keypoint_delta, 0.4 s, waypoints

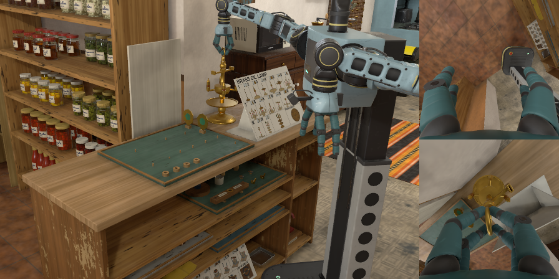R 72 399 2157, 0 100 1, 99 0 16, 2, tips 18 -12 131, 19 6 130, -19 12 131, -19 -6 130. L 284 416 1046, 0 100 0, -15 0 99, 112, tips 19 66 131, 19 -66 131, -19 -66 131, -19 66 131. Base. Camera 751, 1 37 93, 100 -1 0

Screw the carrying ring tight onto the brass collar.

R500500500506500506497500492t500514494i500481490m500478489r500519489 L500500500500500501500500501 B500500500
